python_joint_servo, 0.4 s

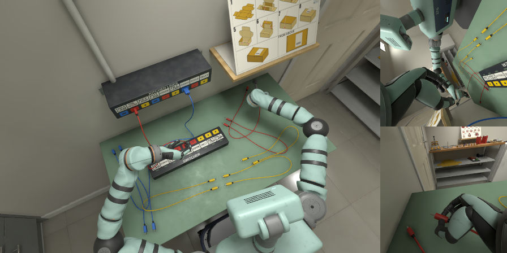R joints 115 71 -104 75 -146 95 -38, 715 -463 897, 70 -17 -69, -43 -88 -22, 1, tips 14 28 90, 16 47 92, 5 37 53. L joints 107 77 -52 98 -51 73 47, 532 97 1119, 55 -66 -50, 77 64 0, 23, tips 12 -21 105, 18 -57 105, 3 -57 105. Torso joints 106. Base. Camera 250 174 1806, 43 -18 -88, -44 -90 -3
right.servo_j([2.004, 1.238, -1.816, 1.306, -2.543, 1.656, -0.669])
right.gripper.move(0.001)
right.move_thumb(0.014, 0.028, 0.090)
right.move_index(0.016, 0.047, 0.092)
right.move_middle(0.005, 0.037, 0.053)
left.servo_j([1.863, 1.351, -0.906, 1.704, -0.882, 1.275, 0.815])
left.gripper.move(0.023)
left.move_thumb(0.012, -0.021, 0.105)
left.move_index(0.018, -0.057, 0.105)
left.move_middle(0.003, -0.057, 0.105)
torso.move(0.106)
base.move(0.000, 0.000, 0.000)

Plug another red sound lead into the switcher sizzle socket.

right.servo_j([2.147, 1.392, -1.745, 1.665, -2.415, 1.979, -0.472])
right.gripper.move(0.000)
right.move_thumb(0.017, 0.045, 0.081)
right.move_index(0.019, 0.030, 0.079)
right.move_middle(0.005, 0.037, 0.054)
left.servo_j([1.863, 1.351, -0.907, 1.703, -0.883, 1.275, 0.816])
left.move_thumb(0.013, -0.021, 0.105)
left.move_middle(0.003, -0.058, 0.105)
